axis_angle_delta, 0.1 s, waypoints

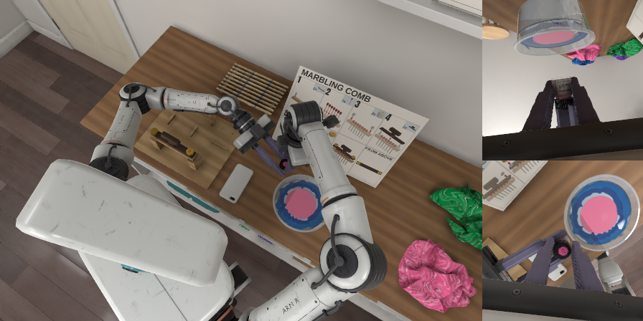R 463 0 212, 1 -1 -100, -52 -86 0, 30. L 457 0 177, 6 -94 -32, 100 7 0, 28. Base. Camera 145 -154 993, 26 29 -92, 75 -66 0

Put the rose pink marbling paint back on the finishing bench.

right position: -0.1 0.1 0.0; rotation: -0.29 0.00 -0.96 0.7; gripper: 2.5
left position: 0.2 0.0 -0.1; rotation: 0.06 0.42 0.90 1.6; gripper: 5.2
base: 0.0 0.0 -0.1
